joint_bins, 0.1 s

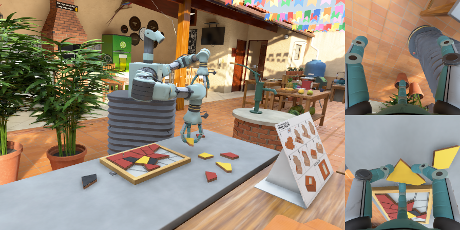R joints 79 85 -85 127 -122 104 -92, 316 -399 65, -6 6 -100, 19 -98 -7, 42, tips 0 -29 146, 26 15 146, -26 14 146. L joints 117 58 -93 119 -111 124 -55, 390 280 253, 0 -1 -100, 26 -97 1, 142, tips 0 82 147, 71 -41 147, -71 -41 147. Torso joints 309. Base. Camera 287 -1550 454, -5 97 -23, 100 7 6

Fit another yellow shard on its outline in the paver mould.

125 142 127 129 133 125 141 50 128 128 128 128 128 128 128 128 128 128 128 128 128 128 128 128 255 128 128 128 128 128 128 128 128 128 128 128 128 128
